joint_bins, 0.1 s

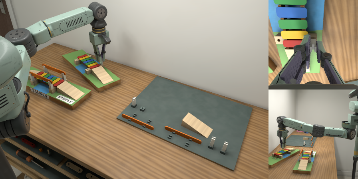R joints -47 100 84 71 83 98 87, 830 112 91, 0 0 -100, 92 -38 0, 11. Torso joints 618. Base. Camera -32 -551 693, 71 38 -60, 49 -87 2

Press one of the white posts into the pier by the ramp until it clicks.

128 127 129 128 128 127 128 0 128 128 128 128
